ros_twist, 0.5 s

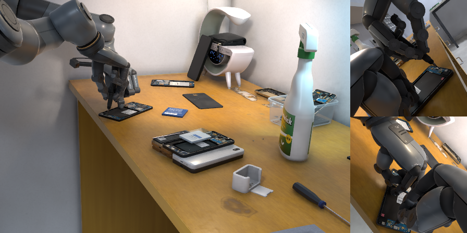R 494 -80 60, 1 1 -100, 99 16 1, 0, tips 21 40 122, 24 52 123, 6 56 124, -14 43 56. L 548 -54 16, 0 -47 -88, 1 88 -47, 0, tips 24 -44 81, 23 -39 119, 6 -44 75, -13 -40 67. Base. Camera 20 -1060 377, 54 78 -32, 83 -56 4

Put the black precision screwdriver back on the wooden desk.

right_twist: {linear: {x: 0.001, y: -0.014, z: -0.003}, angular: {x: 0.01, y: 0.02, z: -1.82}}
right_gripper: {position: 0.000}
right_thumb: {thumb_x: 0.000, thumb_y: 0.000, thumb_z: 0.000}
right_index: {index_x: 0.000, index_y: 0.000, index_z: 0.000}
right_middle: {middle_x: 0.000, middle_y: 0.000, middle_z: 0.000}
right_ring: {ring_x: 0.000, ring_y: 0.000, ring_z: 0.000}
left_twist: {linear: {x: 0.000, y: 0.000, z: 0.000}, angular: {x: 0.00, y: 0.00, z: 0.00}}
left_gripper: {position: 0.000}
left_thumb: {thumb_x: 0.000, thumb_y: 0.000, thumb_z: 0.000}
left_index: {index_x: 0.000, index_y: 0.003, index_z: -0.002}
left_middle: {middle_x: 0.000, middle_y: 0.000, middle_z: 0.000}
left_ring: {ring_x: 0.000, ring_y: 0.000, ring_z: 0.000}
cmd_vel: {linear: {x: 0.000, y: 0.000}, angular: {z: 0.000}}
